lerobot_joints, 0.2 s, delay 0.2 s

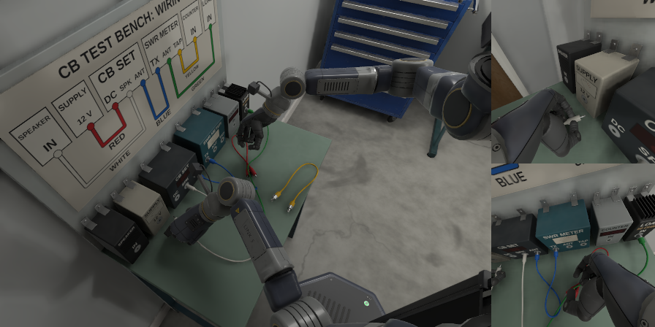R joints 63 63 -93 86 75 -55 62, 524 -198 950, -13 70 -70, 82 -31 -47, 12, tips 17 28 106, 17 66 108, 6 43 74, -10 40 66, -21 39 60. L joints -17 30 -23 64 -35 -81 127, 595 72 877, 51 -14 -85, -26 -97 0, 0, tips 18 -36 106, 19 -56 107, 6 -44 70, -10 -40 62, -21 -40 56. Torso joints 670. Base. Camera 270 278 1602, 29 -53 -80, -88 -47 -1
{"right_j1.pos": 63.3, "right_j2.pos": 63.2, "right_j3.pos": -93.0, "right_j4.pos": 86.4, "right_j5.pos": 75.5, "right_j6.pos": -55.0, "right_j7.pos": 62.1, "right_grip.pos": 13, "right_thumb_x.pos": 16.9, "right_thumb_y.pos": 27.6, "right_thumb_z.pos": 106.2, "right_index_x.pos": 17.4, "right_index_y.pos": 66.3, "right_index_z.pos": 108.1, "right_middle_x.pos": 6.2, "right_middle_y.pos": 43.5, "right_middle_z.pos": 74.2, "right_ring_x.pos": -9.7, "right_ring_y.pos": 40.0, "right_ring_z.pos": 65.9, "right_little_x.pos": -21.3, "right_little_y.pos": 39.3, "right_little_z.pos": 59.7, "left_j1.pos": -16.5, "left_j2.pos": 29.7, "left_j3.pos": -23.2, "left_j4.pos": 63.5, "left_j5.pos": -35.1, "left_j6.pos": -81.4, "left_j7.pos": 126.5, "left_grip.pos": 0, "left_thumb_x.pos": 18.1, "left_thumb_y.pos": -35.9, "left_thumb_z.pos": 105.8, "left_index_x.pos": 18.7, "left_index_y.pos": -55.8, "left_index_z.pos": 107.4, "left_middle_x.pos": 6.3, "left_middle_y.pos": -43.9, "left_middle_z.pos": 69.9, "left_ring_x.pos": -10.0, "left_ring_y.pos": -39.8, "left_ring_z.pos": 61.9, "left_little_x.pos": -21.3, "left_little_y.pos": -39.6, "left_little_z.pos": 56.4, "t1.pos": 669.7, "forward.pos": 0.0, "left.pos": 0.0, "turn_left.pos": 0.0}

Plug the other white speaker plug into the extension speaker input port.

{"right_j1.pos": 63.2, "right_j2.pos": 63.2, "right_j3.pos": -93.0, "right_j4.pos": 86.3, "right_j5.pos": 75.5, "right_j6.pos": -55.0, "right_j7.pos": 62.1, "right_grip.pos": 13, "right_thumb_x.pos": 16.9, "right_thumb_y.pos": 28.1, "right_thumb_z.pos": 106.2, "right_index_x.pos": 17.3, "right_index_y.pos": 65.8, "right_index_z.pos": 107.9, "right_middle_x.pos": 6.1, "right_middle_y.pos": 43.2, "right_middle_z.pos": 74.1, "right_ring_x.pos": -9.8, "right_ring_y.pos": 40.1, "right_ring_z.pos": 65.4, "right_little_x.pos": -21.0, "right_little_y.pos": 39.4, "right_little_z.pos": 60.1, "left_j1.pos": -16.4, "left_j2.pos": 29.3, "left_j3.pos": -23.1, "left_j4.pos": 66.5, "left_j5.pos": -35.1, "left_j6.pos": -83.3, "left_j7.pos": 124.9, "left_grip.pos": 0, "left_thumb_x.pos": 19.2, "left_thumb_y.pos": -46.8, "left_thumb_z.pos": 99.7, "left_index_x.pos": 20.7, "left_index_y.pos": -44.7, "left_index_z.pos": 101.1, "left_middle_x.pos": 6.3, "left_middle_y.pos": -43.9, "left_middle_z.pos": 65.9, "left_ring_x.pos": -10.0, "left_ring_y.pos": -40.9, "left_ring_z.pos": 58.0, "left_little_x.pos": -21.0, "left_little_y.pos": -40.1, "left_little_z.pos": 53.5, "t1.pos": 669.8, "forward.pos": 0.0, "left.pos": 0.1, "turn_left.pos": 0.0}
